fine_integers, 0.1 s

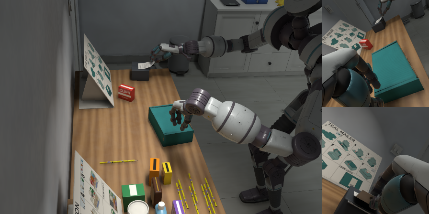R 698 -539 116, 66 -12 -74, 73 -14 67, 0, tips 21 53 153, 30 68 154, 6 68 155. L 747 195 168, 3 -9 -100, -25 96 -9, 20, tips 21 -38 153, 30 -79 155, 6 -78 155. Base. Camera 1209 1432 1147, -23 -79 -56, -97 24 7
69765,-53854,11645,19298,15963,6218,0,2142,5267,15306,2988,6786,15425,628,6752,15510,74663,19523,16787,-3942,30987,-1403,2035,2128,-3754,15324,2962,-7854,15459,551,-7805,15485,0,0,0

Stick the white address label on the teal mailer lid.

68898,-53748,14118,19317,15978,6201,0,2326,6912,14717,2950,5714,15004,647,6008,15155,74690,19513,16760,-3943,30990,-1394,2030,2132,-3831,15345,2959,-7851,15433,554,-7803,15489,5,-2,-1
